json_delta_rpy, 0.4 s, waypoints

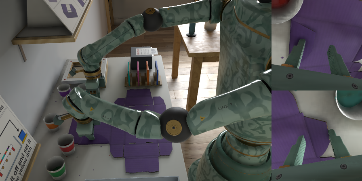R 637 -106 829, 0 8 -100, 0 -100 -8, 47. L 637 63 827, 0 -35 -94, -1 -94 35, 45. Base. Camera 460 669 1456, 1 -80 -60, -100 2 -4

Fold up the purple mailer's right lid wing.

{"right": {"position": {"x": -0.2, "y": 29.5, "z": 20.9}, "rotation": {"roll": 4.8, "pitch": 0.0, "yaw": 0.2}, "grip": 0.41}, "left": {"position": {"x": -0.1, "y": -1.9, "z": -6.9}, "rotation": {"roll": -1.0, "pitch": 0.1, "yaw": -0.1}}}
